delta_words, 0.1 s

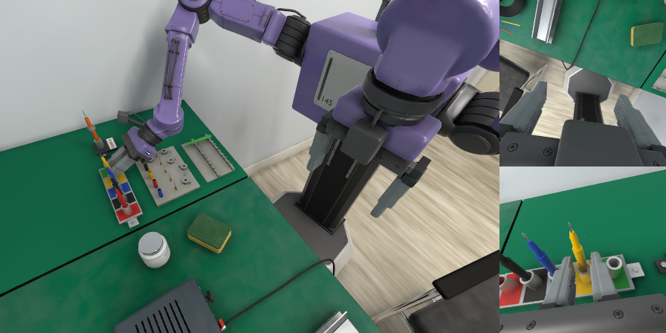R -342 545 460, -71 50 -49, -57 0 82, 24. L 155 260 215, 0 100 0, -70 0 71, 94. Base. Camera 600, 6 74 67, 100 -7 0

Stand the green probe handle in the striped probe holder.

R right 3 up 3 away 2 tipaway 1 tipright 1 L right 0 B500500500
